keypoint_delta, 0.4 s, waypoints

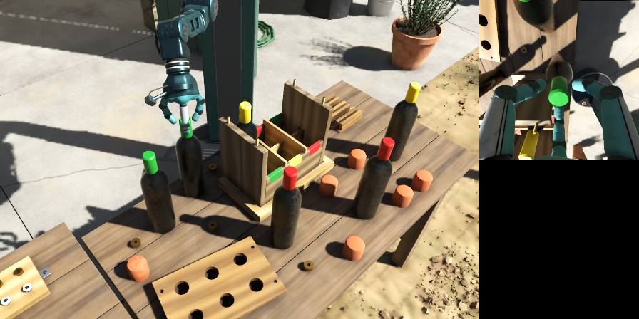R -153 743 867, 0 100 0, -20 0 98, 50, tips 0 -33 153, 29 17 152, -29 17 153. Base. Camera 1037, 0 72 70, 100 0 0

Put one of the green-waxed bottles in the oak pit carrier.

R500525500496500515502500485t500504500i497498500m504498500 B500500500
